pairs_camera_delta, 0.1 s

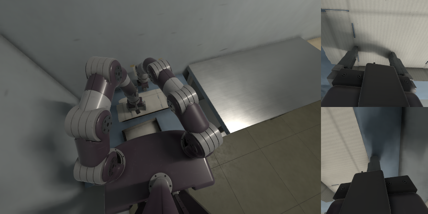R -124 -140 926, -2 44 90, -30 -86 41, 0. L -164 16 843, 0 46 89, 99 -15 8, 94. Base. Camera 769, 0 -46 -89

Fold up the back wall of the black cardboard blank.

R: position x=+2 y=+9 z=-4 rotation rx=-0.1 ry=-0.2 rz=-0.4 grip=+1 | L: position x=-2 y=+5 z=+9 rotation rx=-0.4 ry=-0.6 rz=+0.8 grip=+1 | base forward=+0 left=+0 turn_left=+0.0
